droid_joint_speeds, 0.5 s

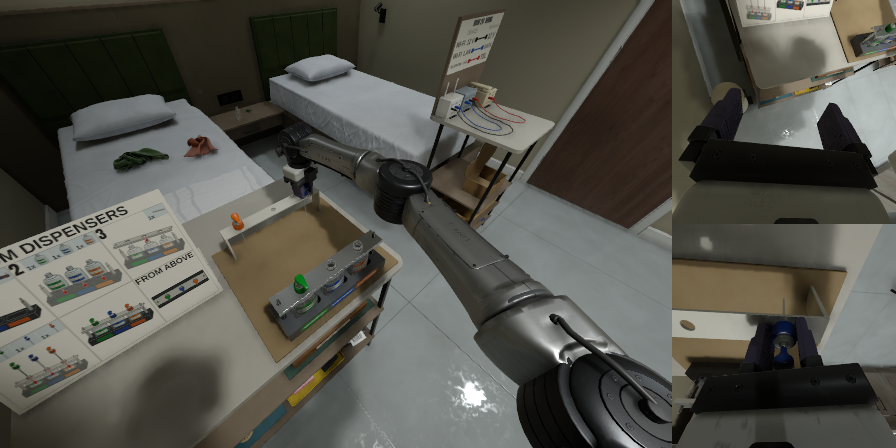R joints 85 36 -86 38 -94 88 -4, 688 -450 121, 0 0 -100, 9 -100 0, 29. L joints -6 64 51 135 -77 88 5, 335 398 327, 61 -48 -63, -57 -82 7, 94. Torso joints 333. Base. Head -49 47. Camera 212 -60 622, 44 -51 -74, -76 -66 0

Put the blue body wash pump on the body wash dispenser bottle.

[0.08, 0.00, 0.00, 0.01, 0.00, 0.09, 0.00, 1.00, 0.00, 0.00, 0.00, 0.00, 0.00, 0.00, 0.00, 0.00, 0.000, 0.000, 0.000, 0.000, 0.00, 0.00]
